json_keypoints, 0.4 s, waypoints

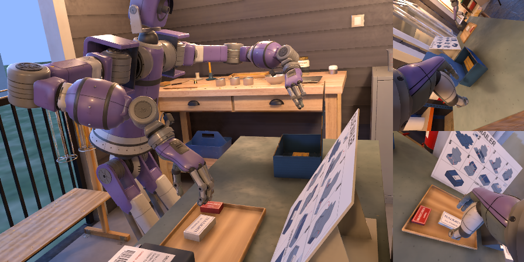R 406 -433 94, 0 0 -100, 98 -18 0, 62, tips 15 8 124, 21 86 125, 4 85 125, -13 85 122. L 554 209 151, 38 -13 -92, -4 99 -15, 37, tips 15 -11 124, 15 -83 126, 7 -43 74, -10 -41 66. Base. Camera 763 -1093 468, -43 86 -28, 90 41 -11
{"right": {"points": [406.0, -432.3, 214.1, 365.2, -425.3, 94.2, 446.1, -439.9, 94.0], "thumb": [14.8, 8.3, 123.9], "index": [21.4, 85.5, 125.4], "middle": [4.3, 85.5, 125.1], "ring": [-12.7, 85.3, 121.5]}, "left": {"points": [508.7, 224.5, 260.7, 552.7, 237.3, 146.2, 554.9, 181.1, 154.9], "thumb": [15.4, -11.0, 124.2], "index": [15.1, -82.6, 125.5], "middle": [6.5, -43.5, 74.1], "ring": [-9.8, -40.5, 66.2]}, "base": [0.0, 0.0, 0.000]}

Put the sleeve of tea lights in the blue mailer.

{"right": {"points": [416.8, -434.0, 181.6, 380.1, -430.1, 61.7, 452.9, -438.8, 61.5], "thumb": [14.8, 13.8, 123.9], "index": [21.4, 83.0, 125.4], "middle": [4.3, 84.4, 125.1], "ring": [-12.7, 84.3, 121.5]}, "left": {"points": [508.4, 224.4, 261.0, 552.4, 237.3, 146.5, 554.6, 180.7, 155.3], "thumb": [15.3, -10.8, 124.2], "index": [15.0, -82.8, 125.5], "middle": [6.5, -43.5, 74.2], "ring": [-9.8, -40.5, 66.3]}}
